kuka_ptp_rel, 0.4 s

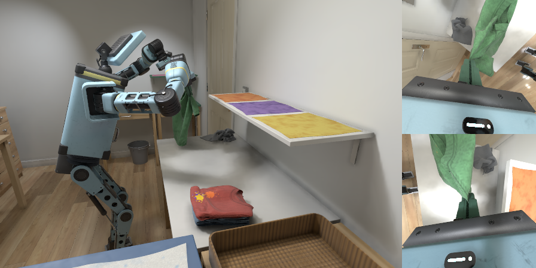R joints 109 50 -57 111 -91 94 -35, 503 -210 388, 40 29 -87, 91 2 42, 2. L joints 131 15 -70 94 85 -104 -7, 488 17 471, 47 -8 -88, -88 -11 -46, 2. Torso joints 458. Base. Camera -20 -1428 598, 41 85 -33, 90 -44 -1

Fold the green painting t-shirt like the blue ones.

R: PTP_REL {A1 11.54, A2 -4.94, A3 -5.99, A4 -4.54, A5 -1.73, A6 7.97, A7 -2.05}
R: GRIP(0.0)
L: PTP_REL {A1 5.96, A2 2.02, A3 -5.22, A4 -1.56, A5 9.07, A6 2.49, A7 1.46}
L: GRIP(3.8)
SET_torso({t1 -2.2})
